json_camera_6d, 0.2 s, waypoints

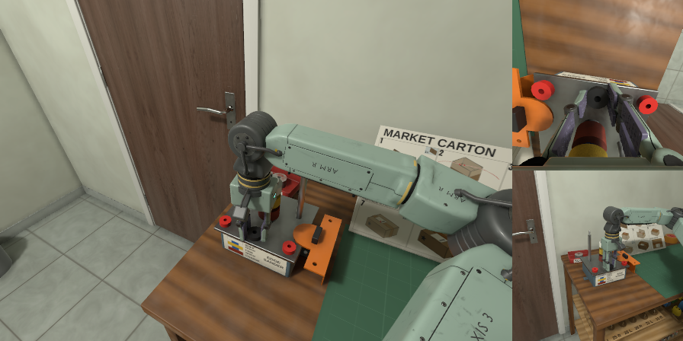R -3 140 563, 0 81 58, -95 -19 27, 33. Base. Head 22 35. Camera 544, 0 -82 -58
{"arm": {"position": [-0.003, 0.140, 0.563], "rotation": [-0.326, 0.549, -0.770, -0.945, -0.187, 0.268], "gripper": 0.033}, "base": [0.000, 0.000, 0.000], "head": [0.379, 0.618]}

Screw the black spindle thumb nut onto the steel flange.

{"arm": {"position": [-0.003, 0.129, 0.555], "rotation": [-0.318, 0.550, -0.772, -0.948, -0.182, 0.261], "gripper": 0.030}, "base": [0.000, 0.000, 0.000], "head": [0.377, 0.618]}
